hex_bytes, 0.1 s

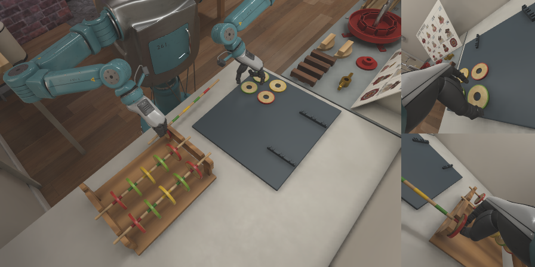R -172 636 440, 0 100 0, 71 0 -70, 0, tips 15 36 124, 17 54 125, 6 45 66. L 146 694 702, 1 100 0, -99 1 15, 48, tips 15 -4 125, 15 -90 126, 7 -43 74. Base. Camera 742, -6 83 56, 100 7 0

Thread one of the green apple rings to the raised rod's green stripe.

791801806800800800FFF8008008008008008008008008008008008008008008007F5800800800800800800800800800800800800
